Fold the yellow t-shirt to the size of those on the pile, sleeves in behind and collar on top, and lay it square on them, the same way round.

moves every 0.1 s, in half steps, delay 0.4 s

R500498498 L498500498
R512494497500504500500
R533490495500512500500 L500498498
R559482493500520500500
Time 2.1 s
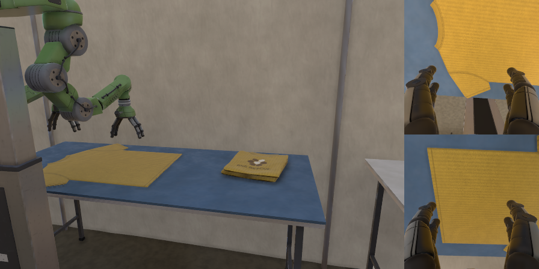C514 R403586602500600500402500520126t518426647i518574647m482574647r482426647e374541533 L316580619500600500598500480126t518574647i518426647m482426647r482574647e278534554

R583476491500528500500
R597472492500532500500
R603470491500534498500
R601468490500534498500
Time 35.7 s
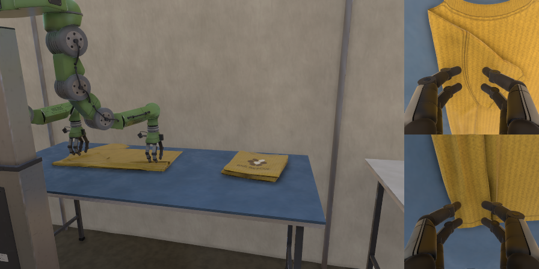C514 R434623614500600500526500597036t518474647i518526647m482526647r482474647e389554552 L320621643500600501526499597038t519527646i518473646m482473646r482527647e288552575

R498514500 L497520494
R498512500 L498514498
R500508498 L498508500
R499502494 L498504496
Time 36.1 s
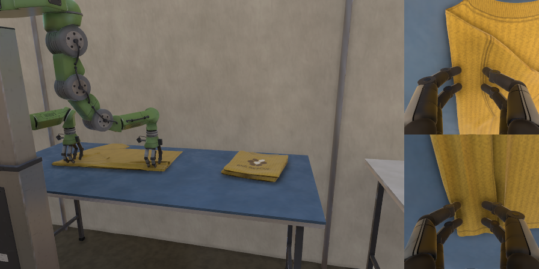C514 R433628612500600500526500597036t518474647i518526647m482526647r482474647e388556551 L316628634500600500525500597038t519527646i518473646m482473646r482527647e283555565

R497498490 L497500492
R495498484 L495500486
R494500479 L494500481
R490500475 L492500477i500499501
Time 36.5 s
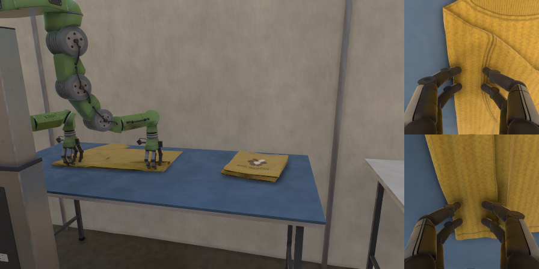C514 R433631613500600500526500597036t518474647i518526647m482526647r482474647e388556551 L316631634500600500526500597037t519527646i518474646m482473646r482527646e283556565

R491500469 L492500475r500499500
R491500467 L492502473
R489500467 L492500473
R489498467 L492500473
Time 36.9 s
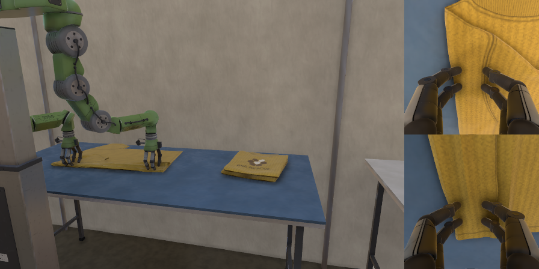C514 R432631609500600500526500597037t518474647i518526647m482526647r482474647e386556549 L315631631500600500525500597037t519527646i518474646m482474646r482527646e282556563

R489500467r500499500 L492500473
R491500467 L490500473
R491500467 L490500473
R491500467 L492500473i500499500
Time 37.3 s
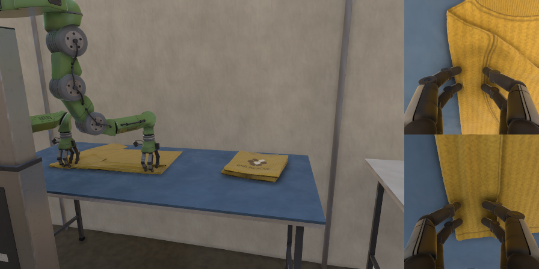C514 R430631603500600500526500597037t518474647i518526647m482527647r482474646e383558543 L313631626500600500526500597037t519527646i518474647m482474646r482527647e280557558

R491500467 L492500471
R489500467 L492500471
R489500467 L492500473
R491498467 L492502473
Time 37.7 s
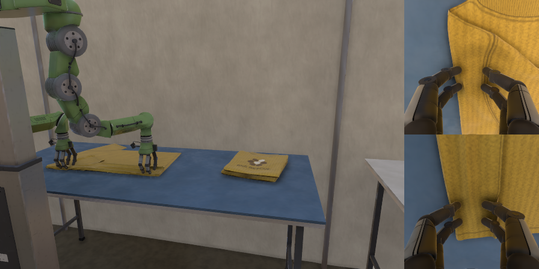C514 R428631596500600500526500597037t518474647i518526647m482527647r482474646e379558538 L312631620500600500526500597037t519527646i518474647m482474646r482527646e278557553

R491500467 L492500473
R491500467r500499501 L490500473
R491500467 L490500473
R491500467 L492500473
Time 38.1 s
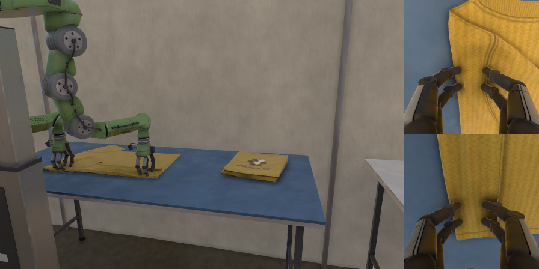C514 R426631589500600500526500597036t518474647i518526647m482527647r482474646e375558533 L310631615500600500526500597037t519527646i518474647m482474646r482527646e275557548

R491500467 L492500473
R489500467 L492500473
R489500467 L492500473
R491500467t500499500r500499500 L492500473
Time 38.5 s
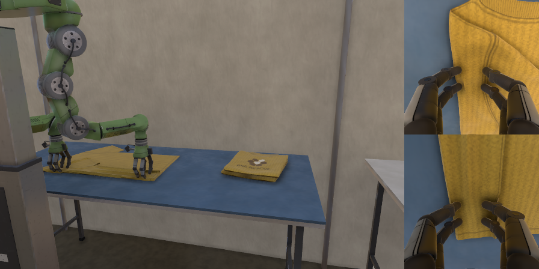C514 R425631582500600500526500597036t518474647i518526647m482527647r482473647e371558529 L309631609500600500525500597037t519527646i518474647m482474646r482527646e272556543

R491500467 L492500473
R491500467 L492500473
R491500469t500500499 L492502473i500498499
R491502467 L492500473
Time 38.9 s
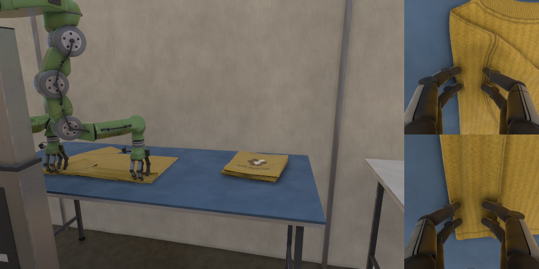C514 R423631575500600500526500597036t518474647i518526647m482527647r482473647e366558525 L307631604500600500526500597037t519527646i518474647m482474646r482526646e270555539

R491500467 L492500473i500498500
R490500471t500500501r500500499 L492500477
R492500477t500500501 L494502479i500500501
R496500482 L497500486
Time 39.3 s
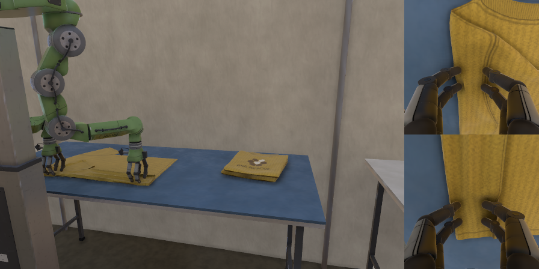C514 R421631568500600501526500597037t518474646i518526647m482527647r482473647e361557522 L306631598500600500526500597037t519527646i518473646m482474646r482526646e266554534

R497500486 L497500488
hold
Rr500499501
hold
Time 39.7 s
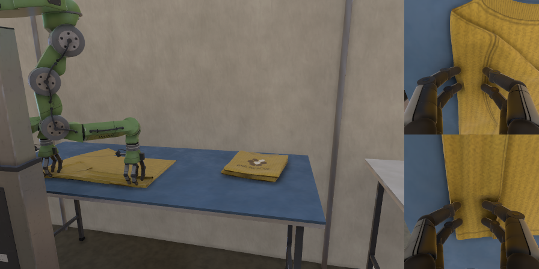C514 R419631563500600501526500597037t518474647i518526647m482527647r482474646e357556520 L305631594500600500526500597038t519527646i518473646m482474646r482526646e263553531

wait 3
R500502498 Li500500501
hold
R500502500
Li500500499
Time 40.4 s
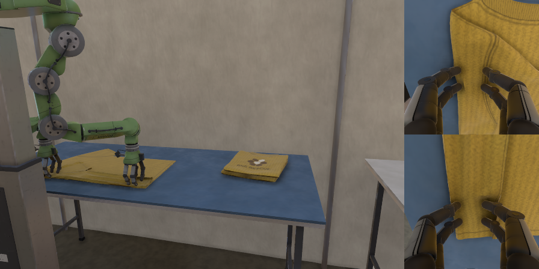C514 R419631561500600500526500597037t518474647i518526647m482527647r482474647e355555520 L304631592500600500526500597038t519527646i518473647m482474646r482526646e263553530

hold
R500500500t500502500i500498500m500498500r500501500 Lt500499500i500503499m500501500r500499500
R500488500t500503499i500495499m500495499r500504499 L500484500t500496500i500504500m500504500r500496500
R500472500t500515495i500479493m500479493r500520493 L500464500
R500454500t500524490i500466485m500466485r500534485 L499442506500504500500t500493498i500511497m500511497r500489497
R500440504t500523490i500468484m500468484r500532485 L499428516500506500500t500482494i500525490m500526490r500474490
R497434516t500489505i500515506m500514506r500486506 L497422538500508500500t500499500i500501500m500501500r500499500
R497434530e508498499 L497426562500510502500t500505502i500491503m500492503r500508503e539490537
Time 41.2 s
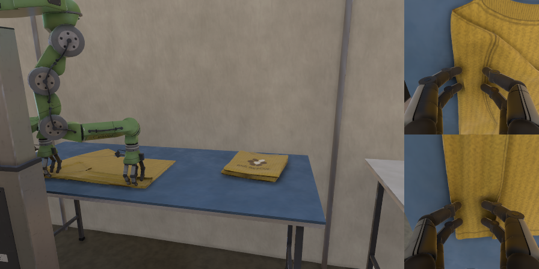C514 R419630561500600500526500597033t518475647i518525647m482525647r482475646e355555520 L304630592500600500525500597034t519525646i518476646m482475646r482525646e262552529

R497448534t500488505i500518507 L498444566498508502500m500486505r500514505
R498474522 L499474538i500493502
L499494510
hold
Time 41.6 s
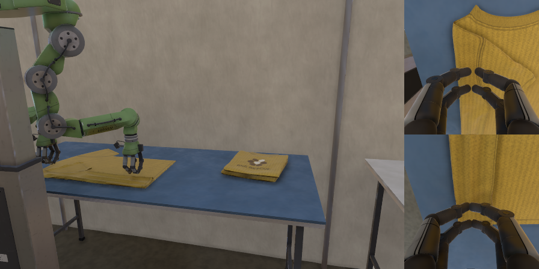C514 R419618563500600501526499597000t518490642i518504640m482506641r482493641e355554519 L304615596501600501529499596004t518512643i518492641m482492641r482508641e264551530

Rm500501500
B501499500
B505491500
B512478500
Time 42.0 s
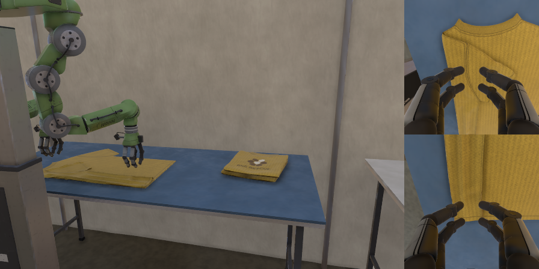C514 R418612568500600500526500597027t518478647i518521646m482521647r482478646e358554519 L304608605500600499533501595027t519521646i518479646m482479646r482521646e270550536

B520465500
B525457500
B527453500
B526454501
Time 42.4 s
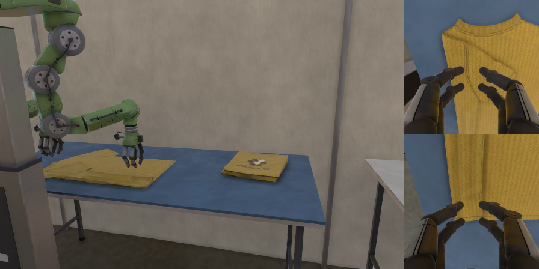C514 R419611567500600500526500597027t518478647i518521646m482522647r482478646e359554520 L304608605500600500533500595027t519521646i518478646m482478646r482522646e271550537

B522461501
B515473500
B507487500
hold
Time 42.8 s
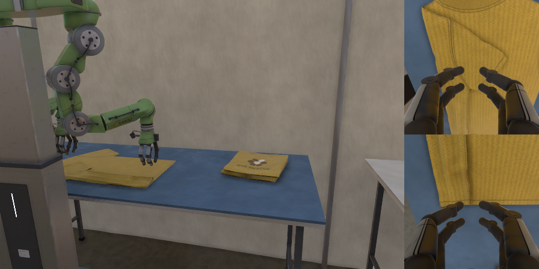C514 R439612574500600500526500597027t518478647i518521646m482522647r482478646e378554526 L324608612500600500533500595027t519521646i518478646m482478646r482522646e290550543

hold
hold
hold
hold
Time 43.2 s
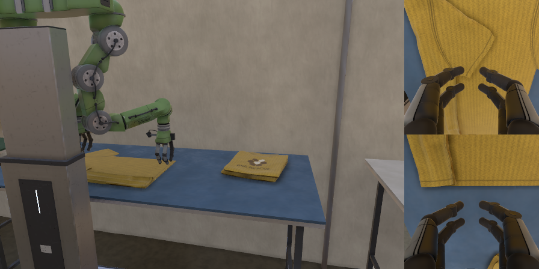C514 R453612579499600500526500597027t518478647i518521646m482522647r482478646e391553530 L338608617499600499532501595027t519521646i518478646m482478646r482522646e303549547

hold
hold
hold
hold
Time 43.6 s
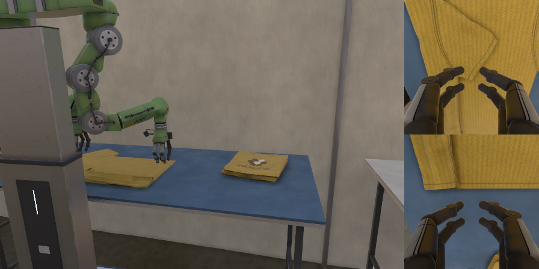C514 R450611578500600500526500597027t518478647i518521646m482522647r482478646e391554530 L336608615500600500532500595027t519521646i518478646m482478646r482522646e303550547

R496500498 L496502498
R500514500e500514500 L500514500e500514500
R502532500e500532500 L502530500e500532500
R500546500e500544500 L502544500e500544500
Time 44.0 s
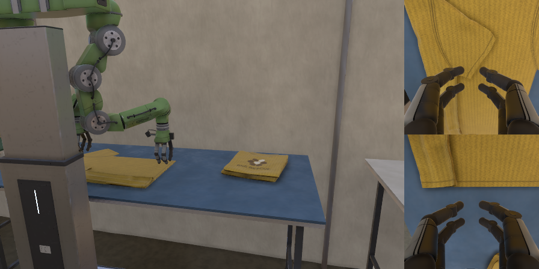C514 R452612579500600500526500597027t518478647i518521646m482522647r482478646e392554530 L337608616500600500532500595027t519521646i518478646m482478646r482522646e303550547

R500550500e500546500 L500550500e500546500
R498548500e500544500 L498550500e500546500
R498540500e500544500 L498542498e500544500
R498526498e500536500 L500526498e500534500
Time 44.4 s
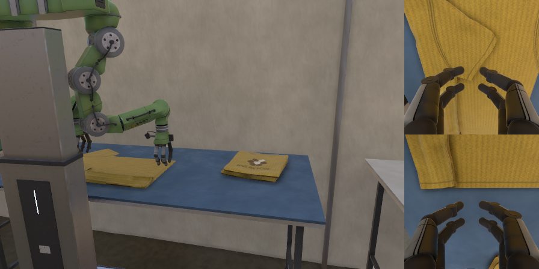C514 R451615579500600500526500597027t518478647i518521646m482522647r482478646e392557530 L337612616500600500532500595027t519521646i518478646m482478646r482522646e303553547

hold
L500500500
hold
hold
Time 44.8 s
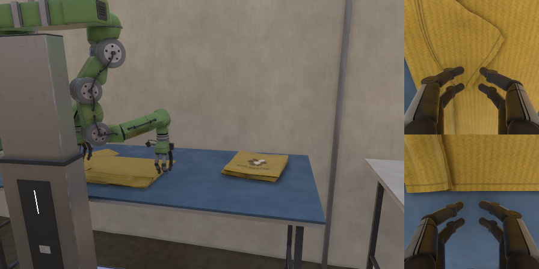C514 R451625579500600500526500597027t518478647i518521646m482522647r482478646e392566530 L337622616500600500532500595027t519521646i518478646m482478646r482522646e303563547

R500500500
R499496506 L499496506500502500500
R500490518 L502488524500504500500
R501482532 L504480549500508500500
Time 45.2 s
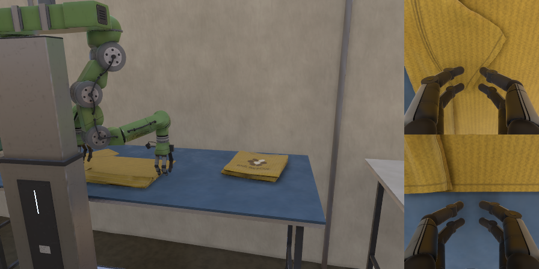C514 R451626578500600500526500597027t518478647i518521646m482522647r482478646e391569530 L337623616500600500532500595027t519521646i518478646m482478646r482522646e303564547

R500474550 L504474573500512500500
R501470562 L507470589500516500500
R500472566 L508474593500516500500
R500476568 L508478593502516500500
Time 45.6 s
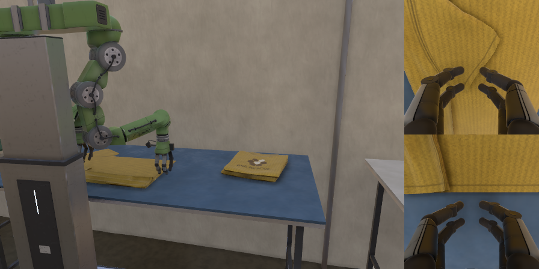C514 R451625581500600500526500597027t518478647i518521646m482522647r482478646e393569531 L337621619500600500534500594027t519521646i518478646m482478646r482522646e304565549

R500480566 L506482593502516500500
R501486564 L506486593502516500500
R499492564 L504492593502516500500
R498496566 L506498591502516500500
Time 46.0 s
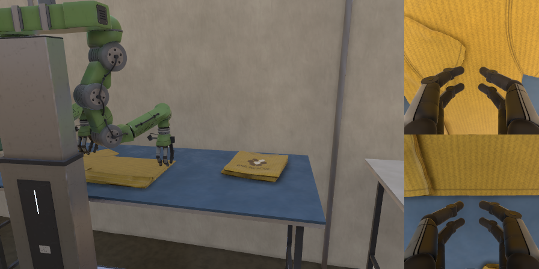C514 R451619594500600500526500597027t518478647i518521646m482522647r482478646e401569536 L338616638500600499545501589027t519521646i518478646m482478646r482522646e311564565

R500500566 L506504591502516500500
R500504566 L506508591502516500500
R500506566 L506512591502516498500
R500508566 L506518593504516498500
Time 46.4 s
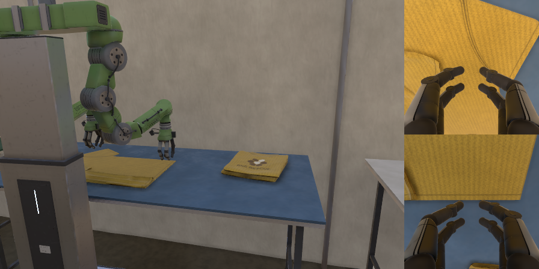C514 R451617609500600500526500597027t518478647i518521646m482522647r482478646e409570545 L339614659500600499555501583027t519521646i518478646m482478646r482522646e317561584

R498512566 L506524591504516498500
R499516562 L507524585504516498500
R500514548 L504522567504512500500
R499510530 L502516542504508500500
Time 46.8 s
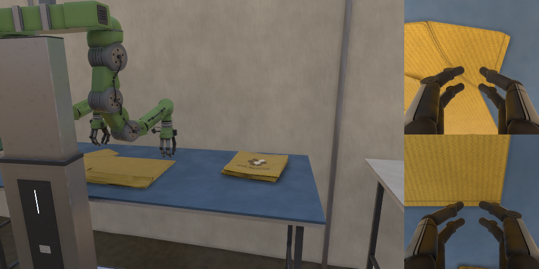C514 R451618624500600499526501597027t518478647i518521646m482522647r482478646e414569556 L341616679500600498565501576027t519521646i518478646m482478646r482522646e321555603

R499504512 L501506516
hold
R498496496 L498500496
hold
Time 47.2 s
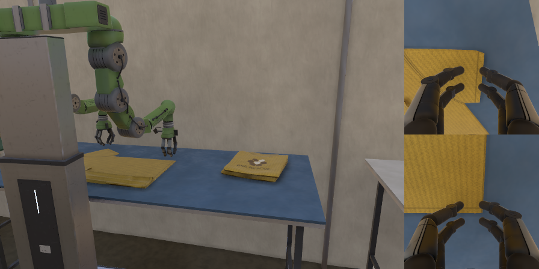C514 R451622636500600499526501597027t518478647i518521646m482522647r482478646e418568566 L342622696499600499573501569027t519521646i518478646m482478646r482522646e324546621

hold
R500512496 L496512496
R503524492 L493524491
R501530494 L493530491
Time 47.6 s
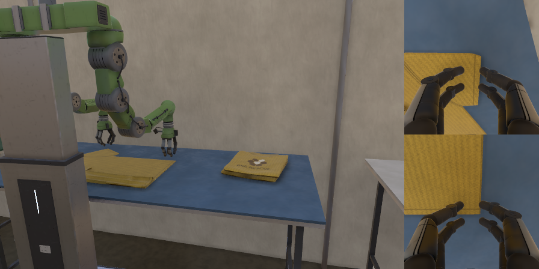C514 R451622637500600500526500597027t518478647i518521646m482522647r482478646e419568567 L342622697500600500573500568027t519521646i518478646m482478646r482522646e325545623

R498528496 L496528496
R498526498 L498526498
R500522498 L500520498
R500516498 L500514496
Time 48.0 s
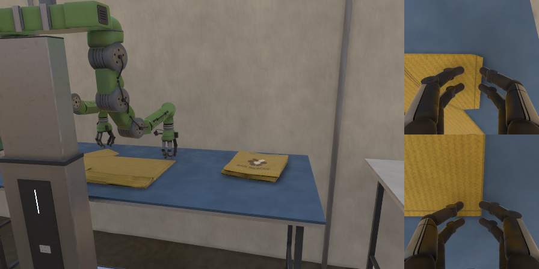C514 R452626636500600500526500597027t518478647i518521646m482522647r482478646e418569567 L341626696500600500573500568027t519521646i518478646m482478646r482522646e324545623

R500510498 L500508498
R498504498 L498504496
L498502496
Lt500501501
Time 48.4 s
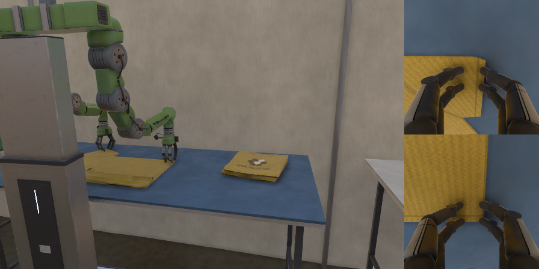C514 R452631636500600500526500597027t518478647i518521646m482522647r482478646e418569566 L341631696500600500573500568027t519521646i518478646m482478646r482522646e324545624

hold
Rt500503500i500497500m500497500r500502501 Lt500498500i500502500m500502500r500498500
R498502496t500505500i500495500m500495500r500504500 L496502496t500495500i500504500m500504500r500496500
R499502494t500505500 L497502494
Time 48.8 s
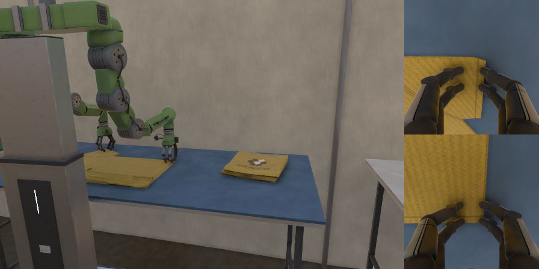C514 R452632636500600500526500597027t518479647i518521646m482522647r482478646e418570566 L341632696500600501573500568027t519521646i518478646m482478646r482521646e325545624

R497502494t500505500i500495500m500495500r500505500 L495502494t500495500i500504500m500504500r500496500
R497502494t500505500i500495500m500495500 L495502494t500495500i500504500m500504500r500496500
R497502492t500505500i500495500m500495500r500504501 L495502492t500495500i500504500m500504500
R499502492t500505500i500495500m500495500r500504500 L495502492t500496500i500504500m500504500r500496500
R499502492t500505500i500495500m500495500r500504500 L493502491t500496500i500504500m500504500
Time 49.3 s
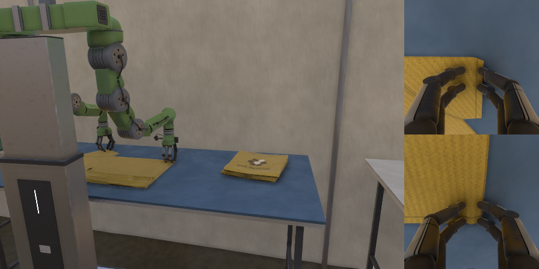C514 R451632636500600500526500597018t518483647i518517647m482518647r482482646e418570566 L341632696500600501573500568020t519517646i518481646m482481646r482518646e324545624

R497502492t500505500i500495500m500495500r500504500 Lt500496500i500504500m500504500r500496500
R497502492t500505500i500495500m500495500r500504501 L495502494t500496500i500504500m500504500
Rt500505500i500494500m500495500r500504501 Lt500496500i500504500m500504500r500496500
Rt500506499i500493499m500494499r500505500 L497502494t500496500i500504500m500504500r500496500
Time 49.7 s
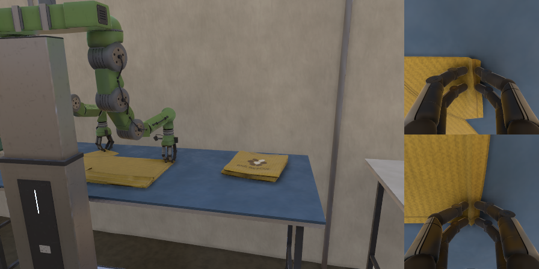C514 R451632635500600500526500597007t518489647i518512647m482512647r482487646e418570565 L340632695500600501573500568009t519511646i518486646m482486646r482514646e324547623

R498504496t500502499i500495499m500493499r500506500 Lt500495500i500505500m500505500r500496500
Ri500497498m500492499r500507499 Lt500495500i500506500m500505500r500495500
Rt500508497i500489496m500490496r500509497 L498504496498500500500t500499500m500506500r500495500
Rt500518491i500475487m500475486r500523487 Lt500499499i500502499m500506500r500495500
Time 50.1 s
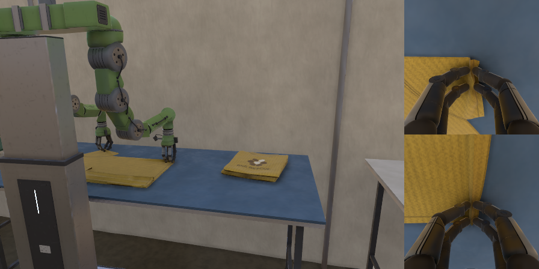C514 R451632634500600500526500597001t518492648i518509648m482509648r482490647e417570564 L339632695500600501573500568002t519507647i518489647m482489647r482512646e323548622

Rt500527484i500463476m500463474r500536476 Lm500507499r500494499
Rt500530480i500459470m500459469r500539471 Lm500506499r500492499
Rt500530481i500459471m500460470 Lt500487494i500518492m500518491r500483492
Rm500460471r500539472 Lt500478487i500532482m500532480r500470481
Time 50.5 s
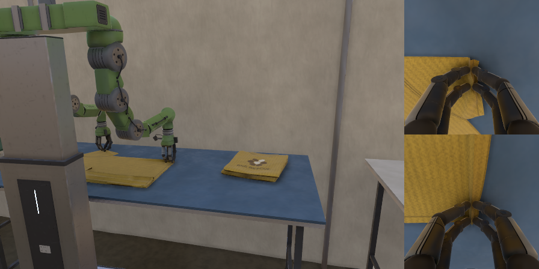C514 R451631634500600500526499597000t518492648i518509648m482508649r482491648e417570564 L339631695500600500573500568001t518507648i518490648m482492648r482509647e323547622

R498500496 L499500494t500470481i500541472m500542469r500460471
R498496496 L497492492
R499490494 L495482488500498500500m500541470
R497486492 L495474486500496500500
R497482490 L494468477500494500500
R497482490 L492462471500492500500
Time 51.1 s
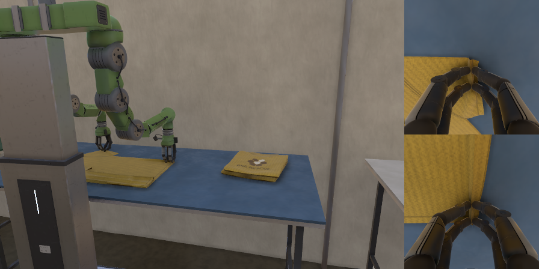C514 R451631634500600500526500597000t518493647i518508647m482507648r482492647e417570564 L339631695500600500573500568000t519506647i518491647m482493648r482508647e323547622

R495480488 L489458465500488500500
R495482486 L487456461500486500500
R495482486 L488454457498486500500
R495482484 L488450455498484500500
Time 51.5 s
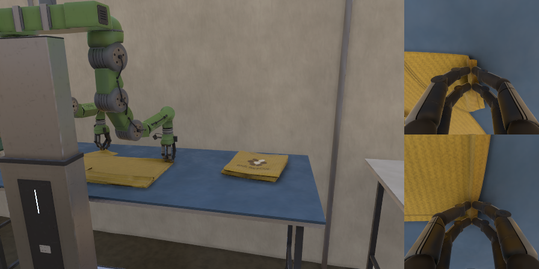C514 R451629633500600500526500597000t518493647i518508647m482507648r482492647e417570563 L338627692500600500571500570000t519506647i518491647m482493648r482508647e322550617

R496482482 L486450453498484502500
R496484482 L486452453498484502500
R496484482 L486452453498482500500
R494484479 L486450453498482500500r500461472
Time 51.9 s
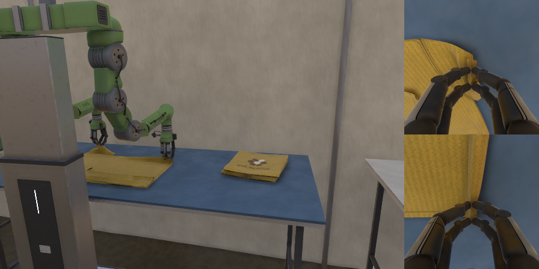C514 R450625630500600500526500597000t518493647i518508647m482507648r482492647e416570561 L336617684500600501564499577000t518506647i518491647m482493648r482508647e320554608

R494482481 L486450451498484500500
R494484479 L486452451498484502500
R494484479 L486454453498482502500
R494486479 L486454453498482500500
